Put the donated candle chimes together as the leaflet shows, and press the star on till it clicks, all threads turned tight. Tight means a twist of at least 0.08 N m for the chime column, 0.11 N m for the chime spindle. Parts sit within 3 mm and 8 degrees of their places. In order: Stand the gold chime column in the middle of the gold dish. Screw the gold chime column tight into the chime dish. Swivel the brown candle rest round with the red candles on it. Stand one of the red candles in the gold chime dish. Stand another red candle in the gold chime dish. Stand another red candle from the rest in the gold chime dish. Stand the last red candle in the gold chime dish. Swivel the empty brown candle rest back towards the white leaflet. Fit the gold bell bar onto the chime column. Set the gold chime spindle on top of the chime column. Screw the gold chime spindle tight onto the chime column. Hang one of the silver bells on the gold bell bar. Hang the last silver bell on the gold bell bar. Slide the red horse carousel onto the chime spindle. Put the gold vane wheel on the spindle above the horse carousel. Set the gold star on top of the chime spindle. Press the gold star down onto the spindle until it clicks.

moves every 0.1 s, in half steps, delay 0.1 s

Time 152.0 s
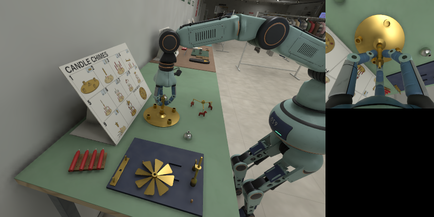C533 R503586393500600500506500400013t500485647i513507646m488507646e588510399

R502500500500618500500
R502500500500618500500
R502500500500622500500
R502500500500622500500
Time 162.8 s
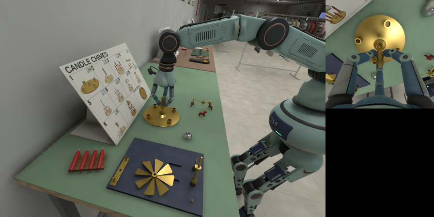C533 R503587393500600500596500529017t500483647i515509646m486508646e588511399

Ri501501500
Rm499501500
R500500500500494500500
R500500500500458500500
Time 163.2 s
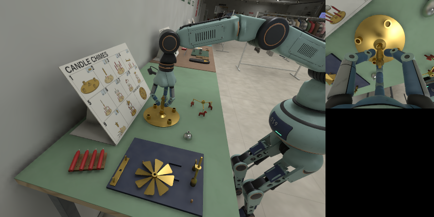C533 R503587393500600500595500530023t500480647i517510646m483509646e588511399

R500500500500416500500
R500500500500394500500
R500500500500390500500
R500500500500390500500
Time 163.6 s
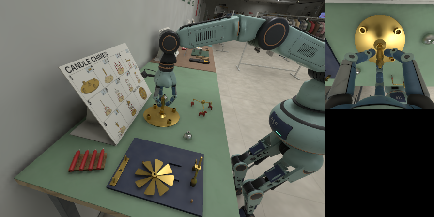C533 R503587393500600500553500585023t500480647i517510646m483509646e588511399

R500500500500388500500
R500500500500390500500
R500500500500388500500
R500500500500388500500
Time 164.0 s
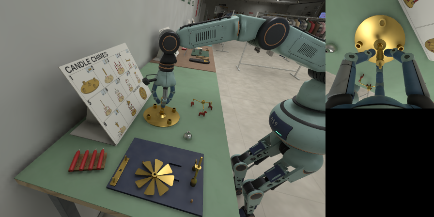C533 R503587393500600500472500596023t500480647i517510646m483509646e588511398

R500500500500390500500
R500498500500388500500
R500498500500388498500
R500500500500388498500
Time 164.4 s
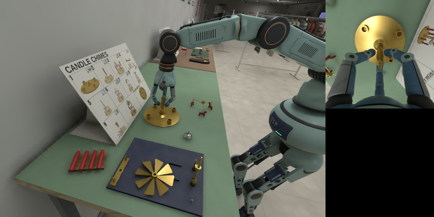C533 R503587393500600500415500553023t500480647i517510646m483509646e589510398

R500502500500388500500
R500500500500388500500
R500500500500390500500
R500500500500390500500
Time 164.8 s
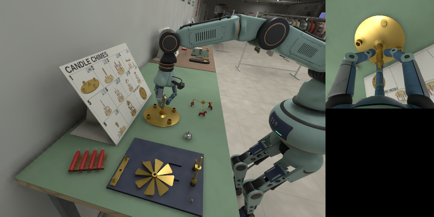C533 R503587393500600500407500463023t500480647i517510646m483509646e588511398

R500500500500388500500
R500500500500388500500
R500500500500388500500
R500500500500390500500
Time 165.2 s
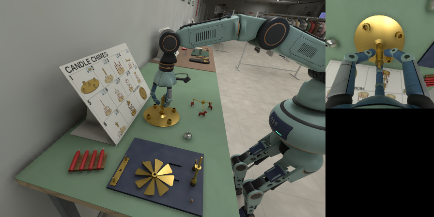C533 R503587393500600500456500410023t500480647i517510646m483509646e588511399

R500500500500390500500
R500500500500388500500
R500500500500388500500
R500500500500390500500
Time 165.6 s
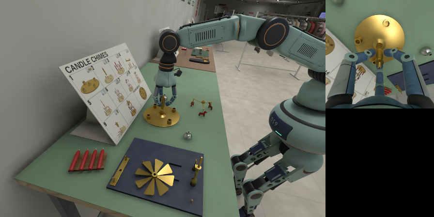C533 R503587393500600500537500407023t500480647i517510646m483509646e588511399

R500500500500390500500
R500500500500390500500
R500500500500394500500
R500500500500430500500
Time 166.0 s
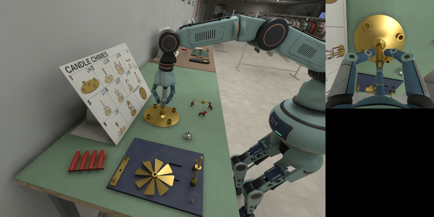C533 R503587393501600500593499464023t500480647i517510646m483509646e588511399

R500500500500474502500
hold
R502500500500500500500
R500500500t500506499i497498500m504498500
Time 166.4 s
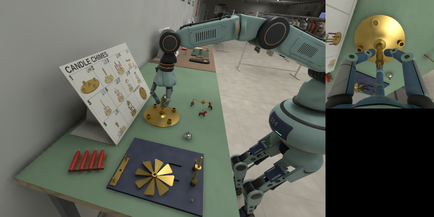C533 R503587393500600500599500484023t500480647i517510646m483509646e588510399

Ri496498500
Rt500506500i496498500m504498500
Rt500499500i496497500m504498500
Rt500499500i500499500m504498500
Rt500504498i497498498m503498498
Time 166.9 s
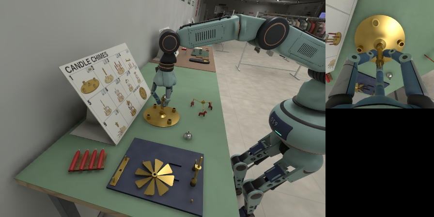C533 R503587393500600500599500484016t500483647i514508647m487507647e588511399

Rt500509497i493496496m506496496
Ri492496496m507496496
R500500500500506500500
R500500500500542500500
R500500500500586500500
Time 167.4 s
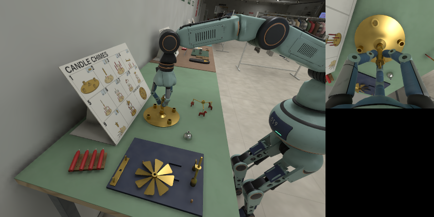C533 R503587393500600500596500472013t500485647i513508646m488507646e588511399

R502500500500608500500t500507497i492495496m507495496
R502500500500612500500t500508496i491494495m508494495
R502500500500614500500t500509496i490494495m509494495
R502500500500614500500t500510495m510494494
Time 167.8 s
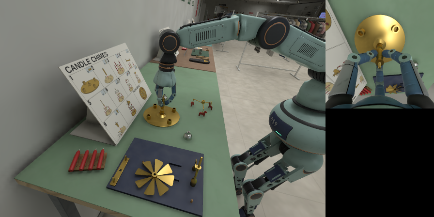C533 R503587393500600500554500416013t500485647i513508646m488507646e588510399

R500500500500616498500
R500500500500614498500
R502500500500612500500t500509496
R502500500500614500500
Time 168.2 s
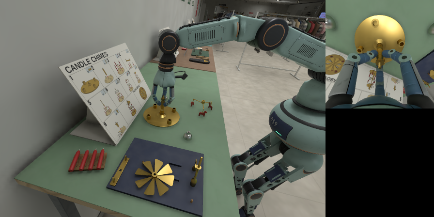C533 R503587393500600500472500404013t500486647i513508646m488507646e588512399

R502500500500614500500
R502500498500614500500
R502500498500614500500
R502500498500614500500
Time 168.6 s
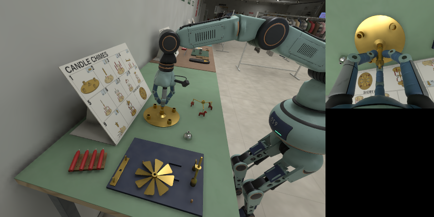C533 R503587393500600500410500457013t500486647i512508646m488507646e588511399

R500500498500614500500
R500500498500614500500
R500500498500614500500i491493495m510492494
R500500498500612500500
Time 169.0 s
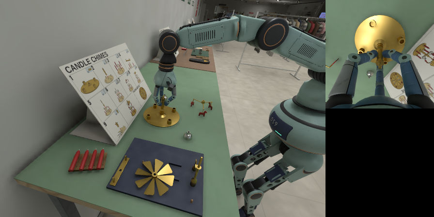C533 R503587393501600500413500549013t500486647i512508646m488507646e588512398

R500500500500614500500
R500500500500608502500
R500500498500570502500
R500500498500528500500
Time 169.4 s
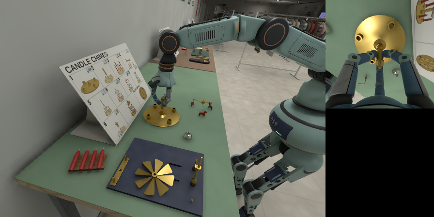C533 R503587393500600500464500593013t500486647i513508646m488507646e588511399

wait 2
Rt500507497i492494496m508494496
Rt500503499i497498499m503498499
Rt500499500i501500500m499500500
Rt500497500i503501500m498501500
Rt500496500i504502500m496502500
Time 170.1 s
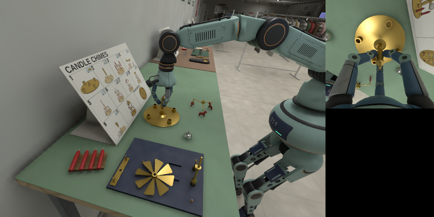C533 R503587393500600500469500595016t500485647i514509647m486508647e588511398

hold
Rt500498500i501501500
Rt500498500i501500500
R500500502500496500500
R500500502500458500500
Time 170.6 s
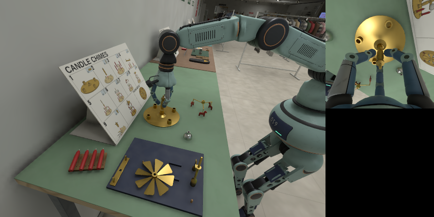C533 R503587393500600500469500595023t500481647i517510647m483510647e588511398

R500500500500412500500
R500500500500390500500
R500500500500384500500
R500500500500386500500
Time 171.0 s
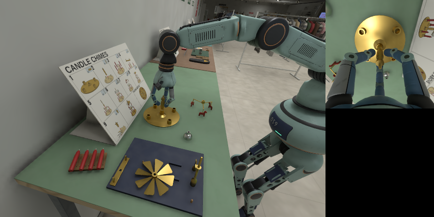C533 R503587393500600500418500557024t500480647i517510647m483510647e588511399

R500500500500386500500
R500500500500384500500
R500500500500388500500
R500500500500428500500
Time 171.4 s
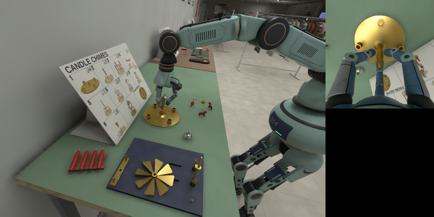C533 R503587393500600500401500486024t500480647i517510647m483510647e588511399

R500500500500472500500
hold
hold
Rt500505500i496497500m505497500
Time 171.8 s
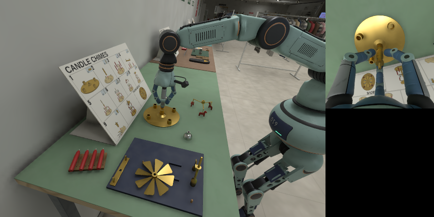C533 R503587393500600500411500455024t500480647i517510647m483510647e588511399

Rt500506500
Rt500506500i495497500m505497500
Rt500506500i495497500m501499500
Rt500502499i498499499m502499499
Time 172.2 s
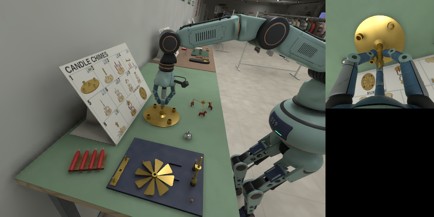C533 R503587393500600500411500455015t500485648i513507648m486508648e588511399

Rt500507496i491495495m510494494
Rt500512493i485491491m517490490
Rt500513493i485491491m517490490
hold
R500502500
R500504500500504500500
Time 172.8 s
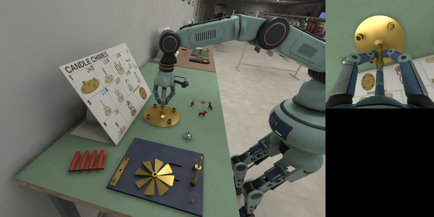C533 R503587393500600500411500455012t500486646i512507646m487507647e588511399

R500504500500534500500
R500504500500568500500t500514493i483491490m518489489
R500504500500574500500t500515492i481490488m520488488
R500504500500564498500t500517491i479489486m521486486
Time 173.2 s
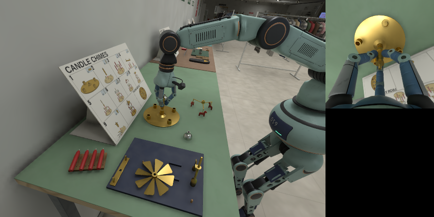C533 R503587393500600500400500492012t500486646i512506646m488508646e588511399

R500504500500556498500
R500504500500554500500
R500504500500554500500i479490486
R500504500500554500500
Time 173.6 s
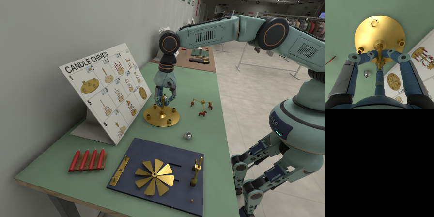C533 R503587393500600500405500532012t500487646i512506646m488508646e588511399

R500504500500554500500
R500504500500556500500
R500504500500554500500
R500504500500554500500
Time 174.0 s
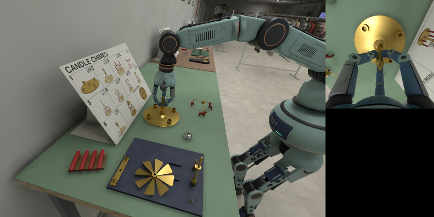C533 R503587393500600500422500563012t500487646i512506646m488508646e588511399

R500502500500554500500
R500502500500552500500
R500504500500536500500i477492486m518484486
hold
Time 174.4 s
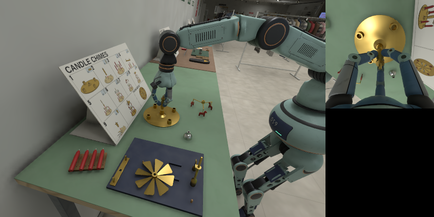C533 R503587393500600500451500587012t500487646i514504646m490509646e588511399

Ri476494486m517483487
hold
Ri475495486m516482487
R500502498500506500500
R500502498500514500500
